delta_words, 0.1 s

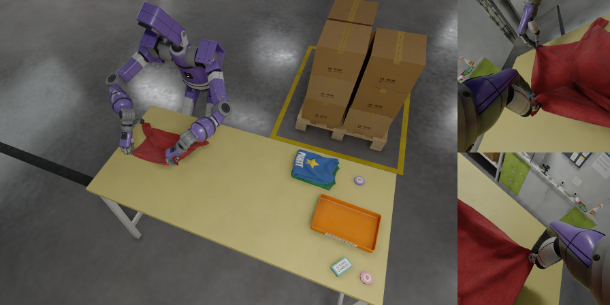R -630 1337 1022, -1 100 -2, -24 -2 -97, 0, tips 16 44 122, 16 59 126, 4 54 124, -12 51 122. L -372 1336 948, -2 100 -1, 100 2 8, 0, tips 15 -42 122, 17 -58 125, 4 -55 125, -13 -51 122. Base. Camera 1432, -4 80 60, 100 5 0

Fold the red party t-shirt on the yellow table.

R right 2 up 25 away 6 tipnear 1t503524488i503480492m501494497r500500500 L right 3 up 24 away 8 ccw 1 tipleft 1t504474487i502519492m501509496r500499500 B500500500
